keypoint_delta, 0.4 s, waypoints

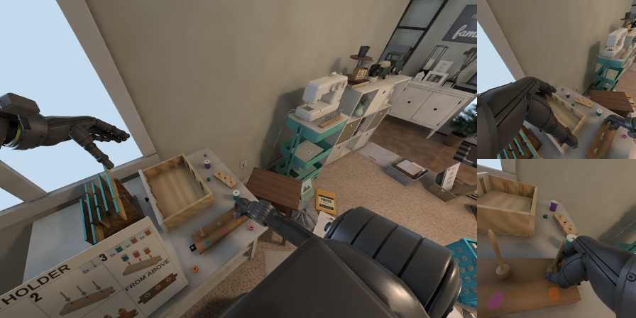R -13 677 355, -42 91 -6, -14 0 99, 7, tips 14 25 104, 13 53 106, 6 38 53, -8 35 48, -19 35 42. L -270 233 274, 49 87 9, 18 0 -98, 81, tips 13 10 103, 18 -89 104, 3 -90 105, -11 -90 102, -24 -88 86. Base. Head -34 44. Camera 715, 0 70 72, 100 0 0

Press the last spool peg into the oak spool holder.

R500498500502500492499500507t500494500i499506499m500499503r500500502l501499501 L500499499i500500500m500500500 B500500500
